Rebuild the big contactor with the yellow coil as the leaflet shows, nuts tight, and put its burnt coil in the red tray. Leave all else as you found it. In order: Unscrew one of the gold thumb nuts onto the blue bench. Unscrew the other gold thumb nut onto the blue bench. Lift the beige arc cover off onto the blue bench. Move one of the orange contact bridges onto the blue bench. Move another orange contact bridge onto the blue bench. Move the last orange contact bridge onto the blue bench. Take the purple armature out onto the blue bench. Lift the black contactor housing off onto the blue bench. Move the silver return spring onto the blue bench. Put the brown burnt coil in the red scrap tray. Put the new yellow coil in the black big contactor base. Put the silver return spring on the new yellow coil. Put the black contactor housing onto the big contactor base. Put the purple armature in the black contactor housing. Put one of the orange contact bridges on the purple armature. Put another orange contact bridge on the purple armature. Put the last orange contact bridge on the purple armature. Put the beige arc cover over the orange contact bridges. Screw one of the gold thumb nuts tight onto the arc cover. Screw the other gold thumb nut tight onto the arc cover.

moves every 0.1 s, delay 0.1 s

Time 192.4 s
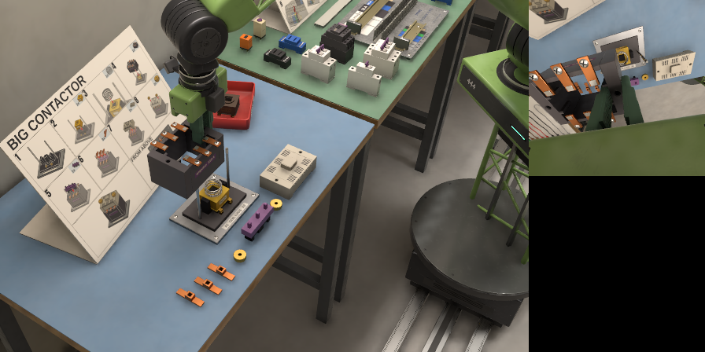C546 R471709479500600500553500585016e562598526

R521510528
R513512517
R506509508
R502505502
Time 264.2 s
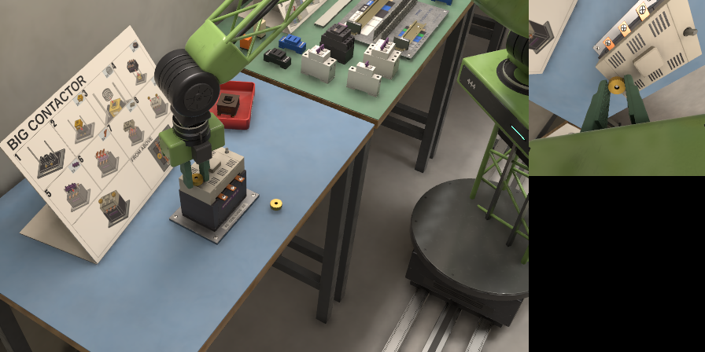C546 R465730468500600500588500548024e553610517

R500500500500541500500
R500500500500540500500
R500500500500540500500
R499500500500537500510
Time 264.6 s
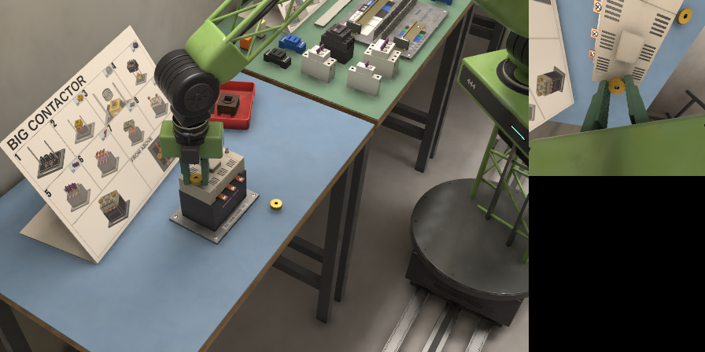C546 R465730468500600500599500490024e553610517

R499500500500510500507
R500500500500479500500
R501499500500463500500
R500499500500459500500
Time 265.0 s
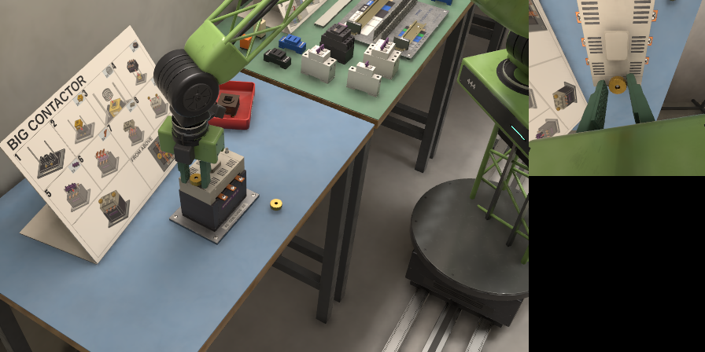C546 R465730468500600500597500475032e553611517

R500500500500459500500
R500501500500460500500
R500500500500460500500
R500500500500460500500
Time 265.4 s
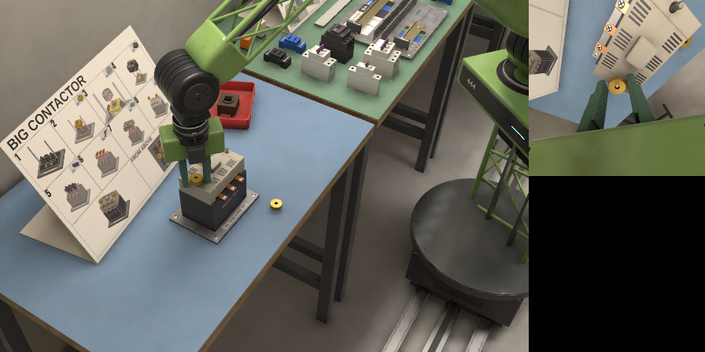C546 R465730468500600500594500535032e553610517

R500500500500460500500
R500500500500460500500
R500500500500460500500
R500500500500459500500
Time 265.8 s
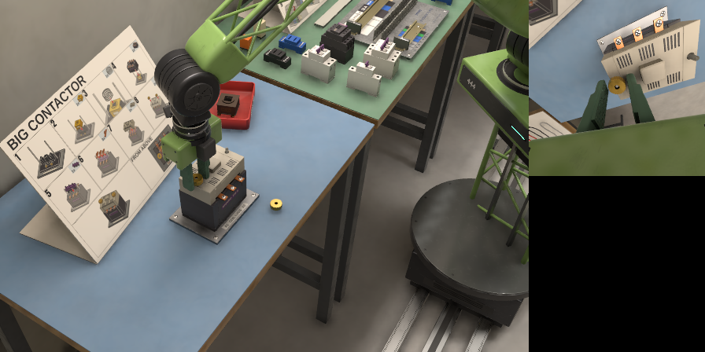C546 R465730468500600500564500577032e553610517

R500500500500459500500
R500500500500460500500
R500500500500460500500
R500500500500460500500
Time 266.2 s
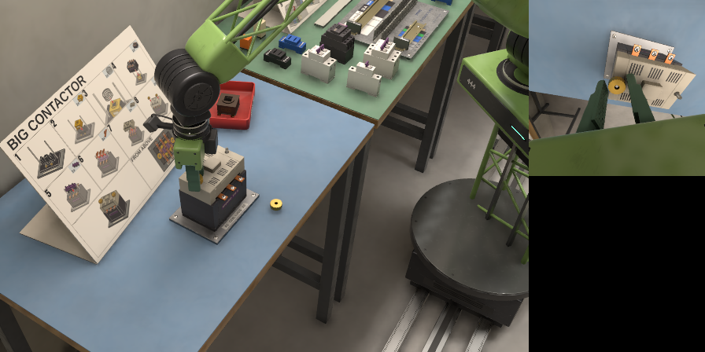C546 R465730468500600500501500600032e553610518

R500500500500460500500
R500500500500460500500
R500500500500460500500
R500500500500460500500
